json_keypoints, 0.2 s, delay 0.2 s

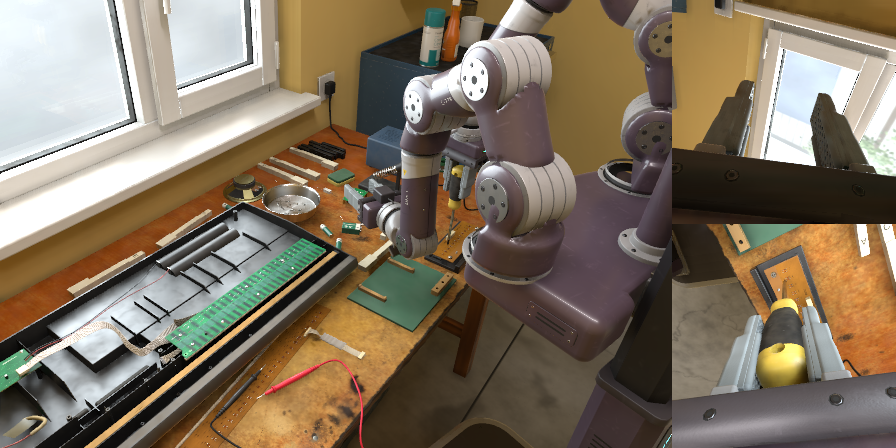R 346 -49 959, 0 1 -100, 100 5 0, 32. L 491 96 933, 98 -21 -6, 21 98 0, 50. Base. Camera -272 793 1553, 63 -52 -57, -62 -79 4
{"right": {"points": [346.6, -50.1, 1078.5, 320.1, -50.8, 958.6, 371.9, -48.1, 958.4]}, "left": {"points": [374.3, 121.3, 939.6, 498.8, 130.1, 932.7, 483.9, 61.5, 933.0]}, "base": [0.0, 0.0, 0.000]}

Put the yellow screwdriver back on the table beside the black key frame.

{"right": {"points": [367.7, -53.8, 1083.8, 361.0, -61.2, 963.8, 374.3, -46.1, 963.8]}, "left": {"points": [374.4, 121.3, 939.3, 499.0, 130.1, 932.3, 484.0, 61.5, 932.6]}, "base": [0.0, -0.1, 0.000]}
